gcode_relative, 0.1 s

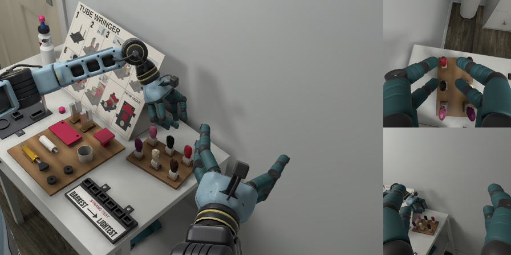R 472 -168 491, 78 62 -7, 61 -78 -13, 112, tips 19 -66 131, 19 66 131, -19 66 131, -19 -66 131. L 617 224 176, 26 -56 -79, -92 -38 -4, 23, tips 19 20 130, 19 -20 130, -19 -20 130, -19 20 130. Base. Camera 123 -477 980, 45 56 -69, 83 -56 8

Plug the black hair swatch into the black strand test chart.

T2 G91 G1 X2.0 Y1.2 Z-8.6 A0.1 B0.7 C0.0 S25.5
T2 M100 (index) 0.0 1.0 0.1
T2 M100 (middle) 0.0 1.0 0.1
T2 M100 (ring) 0.0 -1.0 0.1
